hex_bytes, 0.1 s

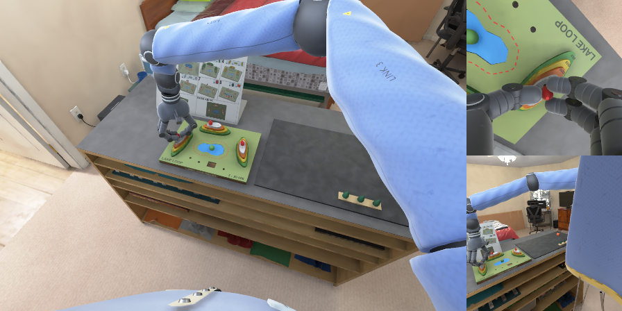R -218 642 610, -4 100 -4, -94 -5 -34, 4, tips 0 -14 159, 15 12 160, -15 12 160. Base. Camera 716, 0 78 62, 100 0 0

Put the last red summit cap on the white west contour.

8058078178047FA801FFC800800800800800800800800800800800800
